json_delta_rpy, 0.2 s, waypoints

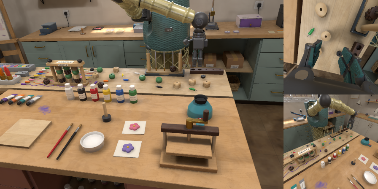R 688 128 974, -1 0 -100, -99 16 0, 58. Base. Camera 1854 -112 1467, -86 -7 -51, -4 100 -7

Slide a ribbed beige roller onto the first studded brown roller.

{"arm": {"position": {"x": 28.1, "y": 26.6, "z": -36.2}, "rotation": {"roll": 0.3, "pitch": -0.4, "yaw": 0.0}}}
